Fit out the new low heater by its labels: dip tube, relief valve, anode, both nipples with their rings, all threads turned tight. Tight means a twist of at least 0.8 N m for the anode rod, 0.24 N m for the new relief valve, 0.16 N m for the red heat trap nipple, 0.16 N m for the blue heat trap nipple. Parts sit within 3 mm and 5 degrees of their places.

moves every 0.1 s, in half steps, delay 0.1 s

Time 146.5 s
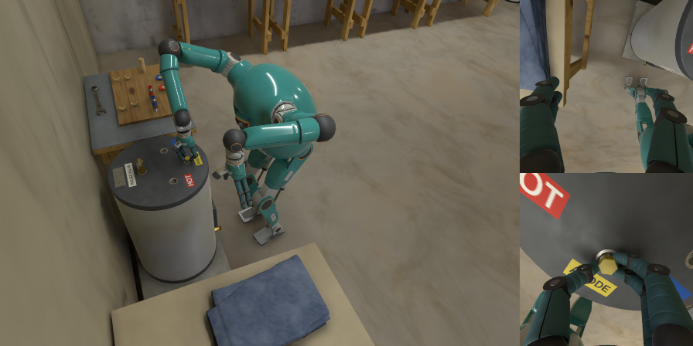C547 R425797551500600500426500567015t500484644i512517646m488514645e411689606 L485743459500600500448500586126t500575645i512426647m488426647e556689480

R500500496501514498500t500499500i500501500m500501500
Rt500497500i500502500m500502500
R501502498t500497500i500503500m500503500
Rt500494500i500506500m500506500
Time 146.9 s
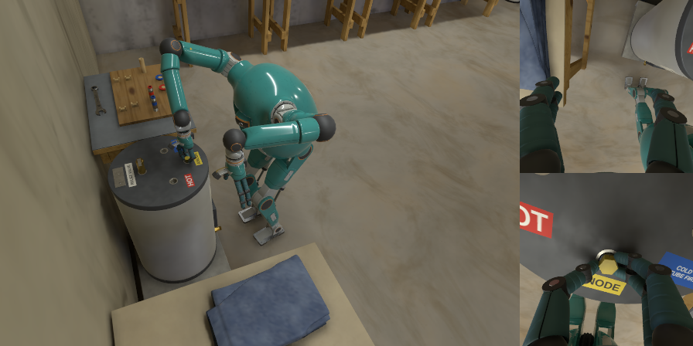C547 R425797551500600501431500572020t500481645i512519646m488517646e411689605 L485743459500600500448500586126t500575645i512426647m488426647e556689480

Rt500494500i500507500m500508500
Rt500493501i500507501m500509501
Ri500506501m500508501
Ri500503501m500506501
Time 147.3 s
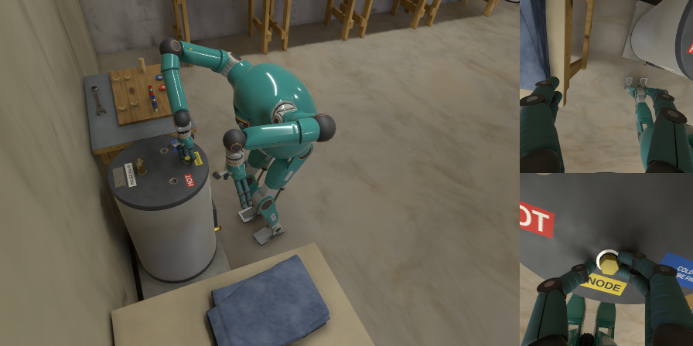C547 R425797551500600500431500572032t500475645i512525646m488524646e411689605 L485743459500600500448500586126t500575645i512426647m488426647e556689480

R499502502500478500500t500497501i500502501
R499502502500432500500i500501501m500503501e485514511
R499502502500398500500t500502500i500499500m500500501
R499504502500386500500t500507498i500496499m500495499e477526515
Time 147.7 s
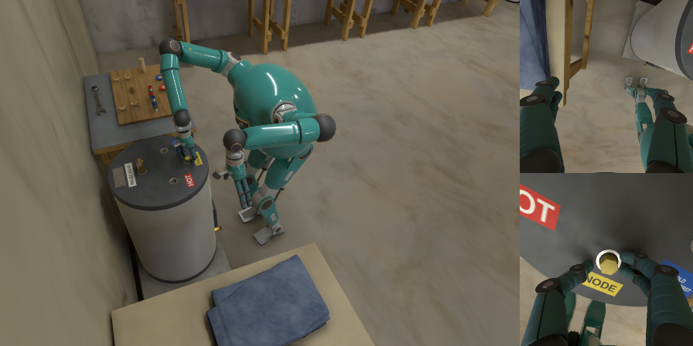C547 R425797551500600500411500545038t500473646i512527647m488528647e409692608 L485743459500600500448500586126t500575645i512426647m488426647e556689480

R499504502499384502500t500510497i500493498m500492498
R501502503499384502500
R499502502502384501500t500502500i500497500m500497500e483524510
R499500502502384501500t500493502i500503501m500503501
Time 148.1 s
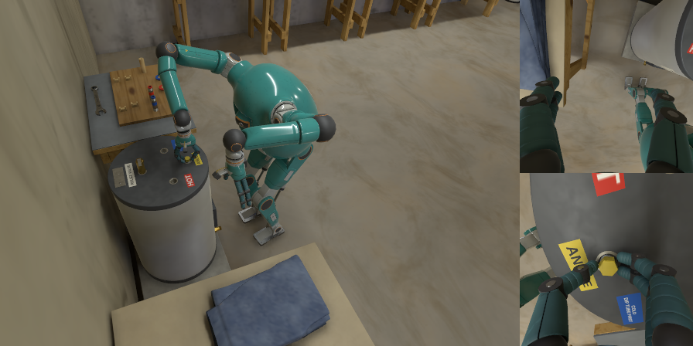C547 R425797552500600500408500460023t500482643i512521645m488521645e404697610 L485743459500600500448500586126t500575645i512426647m488426647e556689480

R500500500500386500500m500504502e487518510
R497500501500386500500
R497502503502386501500t500495501
R497502501502386501500t500496501m500501500e491516505
